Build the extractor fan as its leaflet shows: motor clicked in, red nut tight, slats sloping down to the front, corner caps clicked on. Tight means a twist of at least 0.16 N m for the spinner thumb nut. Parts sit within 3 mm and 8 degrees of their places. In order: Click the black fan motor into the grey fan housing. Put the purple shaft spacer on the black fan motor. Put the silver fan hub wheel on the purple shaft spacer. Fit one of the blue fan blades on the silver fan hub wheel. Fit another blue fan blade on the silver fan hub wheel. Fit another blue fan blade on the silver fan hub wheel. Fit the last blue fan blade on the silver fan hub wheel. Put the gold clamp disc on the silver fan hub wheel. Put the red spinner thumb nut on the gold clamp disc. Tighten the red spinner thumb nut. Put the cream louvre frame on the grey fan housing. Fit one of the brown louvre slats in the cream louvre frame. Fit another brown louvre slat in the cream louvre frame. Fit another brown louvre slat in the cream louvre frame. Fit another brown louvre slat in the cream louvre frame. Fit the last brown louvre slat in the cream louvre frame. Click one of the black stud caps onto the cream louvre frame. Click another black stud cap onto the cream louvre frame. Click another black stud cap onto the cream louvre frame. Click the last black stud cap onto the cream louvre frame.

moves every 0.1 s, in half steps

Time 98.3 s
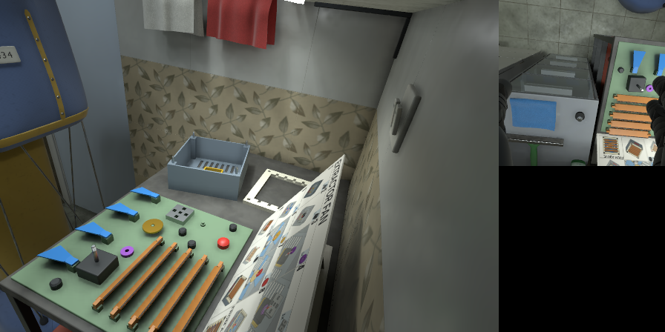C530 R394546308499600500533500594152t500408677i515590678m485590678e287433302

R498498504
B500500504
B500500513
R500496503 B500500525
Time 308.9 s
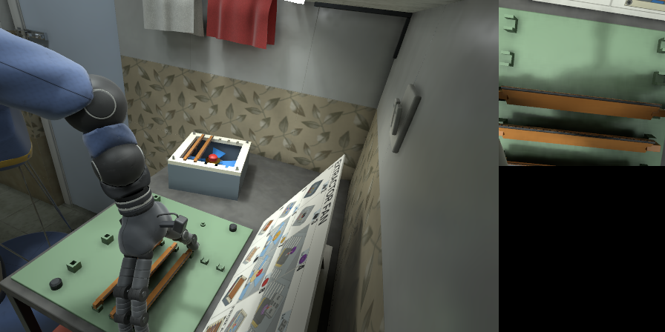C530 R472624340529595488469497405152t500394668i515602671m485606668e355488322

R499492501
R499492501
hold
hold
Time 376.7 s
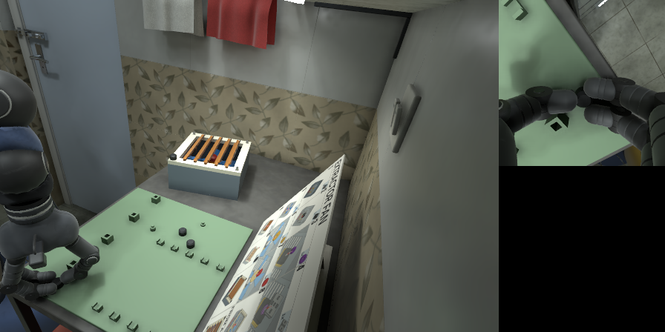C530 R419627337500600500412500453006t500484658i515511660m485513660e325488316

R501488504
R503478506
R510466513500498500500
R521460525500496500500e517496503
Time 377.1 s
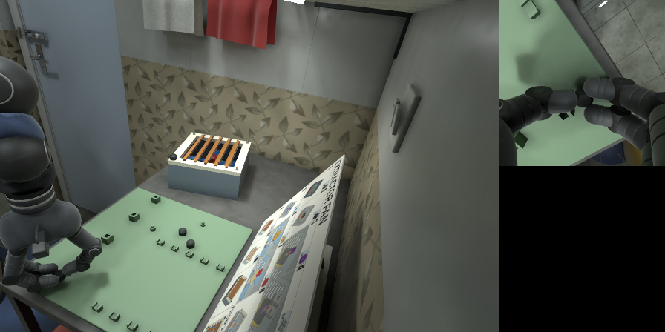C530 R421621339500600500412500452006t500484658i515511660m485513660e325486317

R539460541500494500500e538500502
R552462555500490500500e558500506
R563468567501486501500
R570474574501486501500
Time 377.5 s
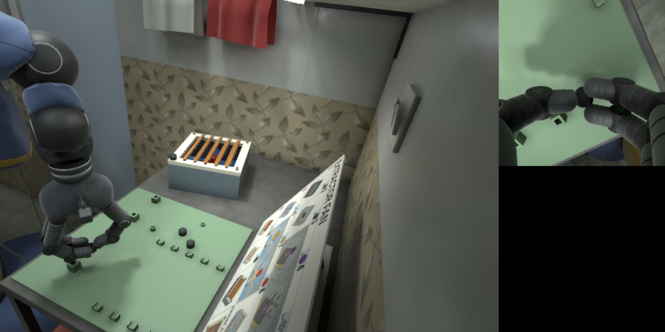C530 R433614352500600500417500445006t500484658i515511660m485513660e335485319

R572476578500486500500
R573478580500486500500
R573478580500484500500e593520514
R573478577500484500500
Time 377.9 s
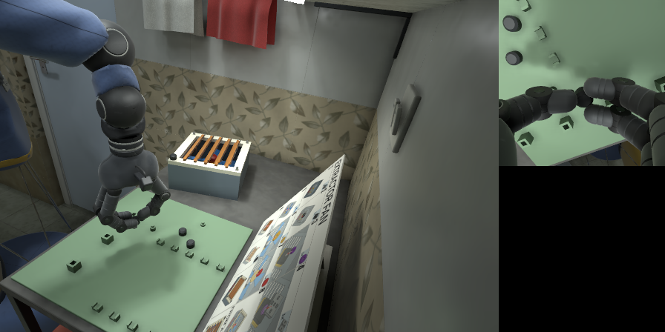C530 R448610367499600499422499437006t500484658i515511660m485513660e355486323

R573476577501484499500
R574476578501486499500
R572476578500486497500
R570478577500484497500
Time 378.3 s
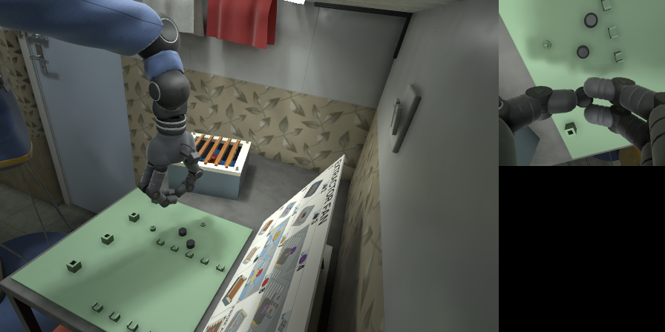C530 R467605387500600499431499427006t500484658i515511660m485513660e374489329

R563480569500486500500
R559480565500488500500e579536527
R555480558501488499500t500505498i500494496m500494497e570536524
R552482555501490499500
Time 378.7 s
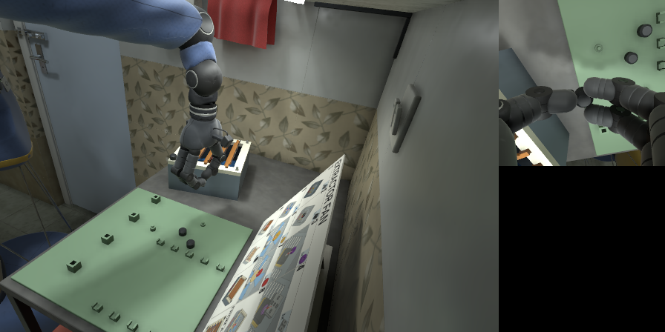C530 R480601400499600500439499421006t500484658i515511660m485513660e391494337

R548482554500490497500
R547484555500490497500
R547484552501490499500
R550484552501490499500
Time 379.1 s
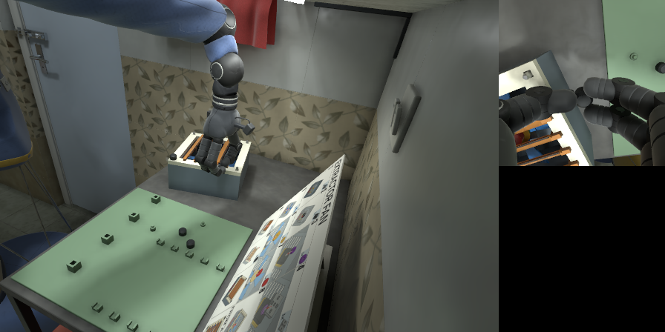C530 R492599413499600499445499416006t500484658i515511660m485513660e403491349

R550490552501490499500e541468569
R547496552501490499500e532448583
R534498542501492499500e525462567
R522500526500494497500
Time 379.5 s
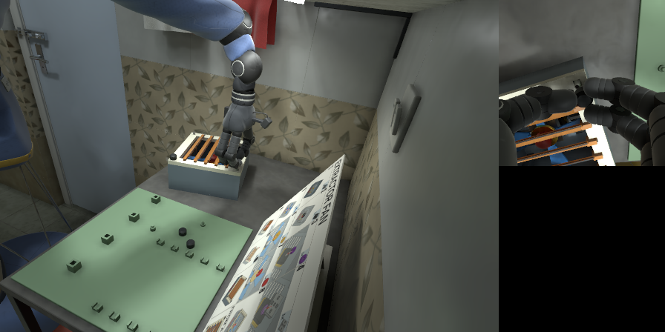C530 R501599423498600499451498413006t500484658i515511660m485513660e410481366

R512502510
R503502503503498497500
hold
R496496501
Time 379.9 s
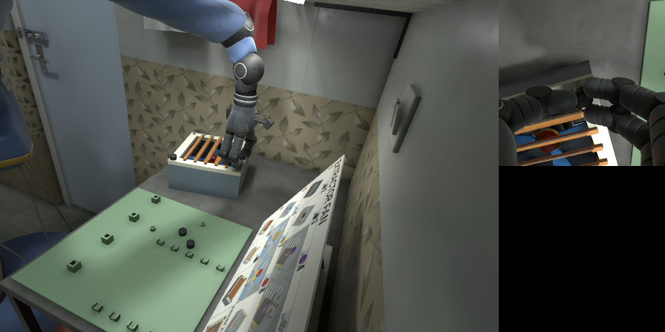C530 R503600424500600500452500412006t500484658i515511660m485513660e411482367

hold
hold
hold
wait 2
R494494497
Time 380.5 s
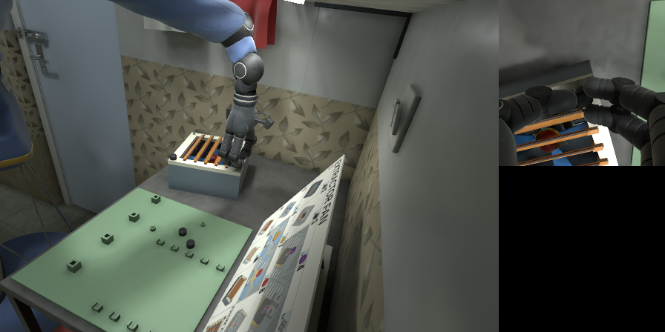C530 R503600424500600500452500412006t500484658i515511660m485513660e411482367

hold
hold
hold
R497504497t500507497i500493495m500492495
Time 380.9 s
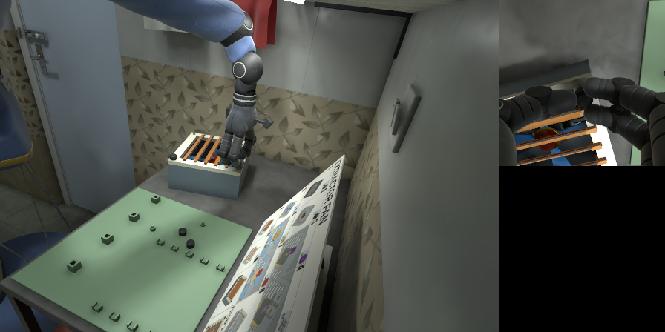C530 R502599424500600500452500412006t500484658i515511660m485513660e411482367

R497510494499500501500t500512494i500488493m500488493
R497510497t500515492i500486491m500486491
R497508500t500516492m500485491
R497508500i500485491
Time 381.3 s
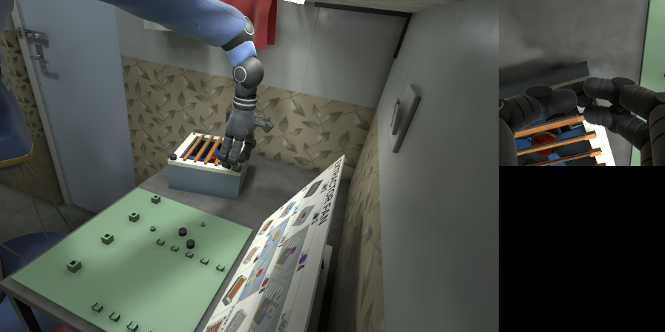C530 R502602423499600499452499412006t500484658i515511660m485513659e412483367

R497510500m500486492
R499512499
R497508497
R497510497
